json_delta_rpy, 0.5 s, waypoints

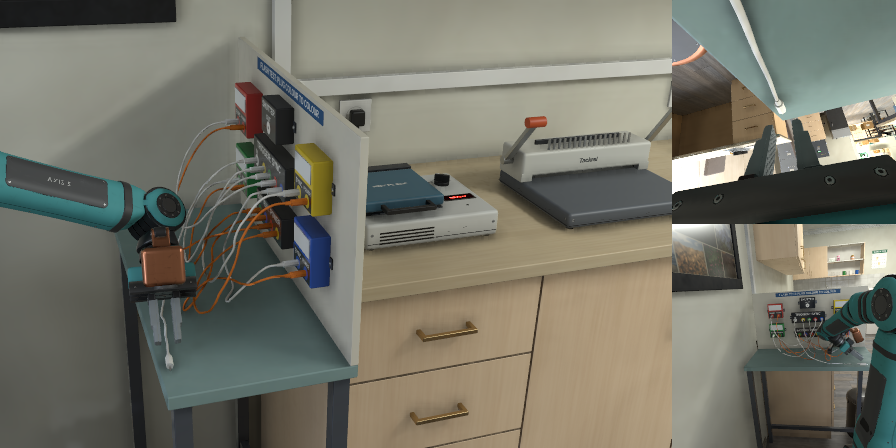R 360 -256 46, -44 -63 -64, 82 -57 0, 21. Base. Camera -421 -1255 797, 71 58 -40, 65 -76 3

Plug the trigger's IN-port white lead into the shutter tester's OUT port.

{"arm": {"position": {"x": -2.9, "y": -4.4, "z": -30.2}}, "base": {"forward": 0.1, "left": -0.1, "turn_left": 0.0}}
